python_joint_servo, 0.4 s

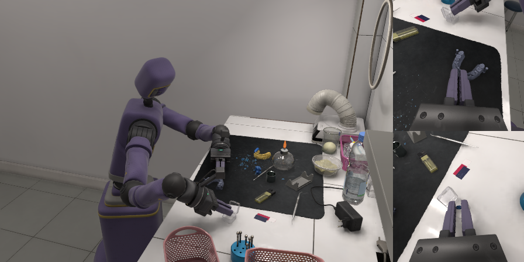R joints 4 68 61 78 89 -83 143, 373 -511 35, 81 11 -57, 13 -99 0, 9. L joints 86 -22 -57 63 80 -54 150, 375 -300 26, -10 -91 -41, -99 11 0, 4. Torso joints 78. Camera 271 -1286 643, 2 91 -42, 100 -4 -2
right.servo_j([0.078, 1.181, 1.059, 1.368, 1.557, -1.442, 2.502])
right.gripper.move(0.009)
left.servo_j([1.493, -0.376, -0.990, 1.108, 1.396, -0.942, 2.610])
left.gripper.move(0.004)
torso.move(0.078)

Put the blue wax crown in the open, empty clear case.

right.servo_j([0.077, 1.166, 1.049, 1.370, 1.554, -1.431, 2.492])
right.gripper.move(0.013)
left.servo_j([1.493, -0.378, -0.992, 1.105, 1.394, -0.940, 2.608])
left.gripper.move(0.000)
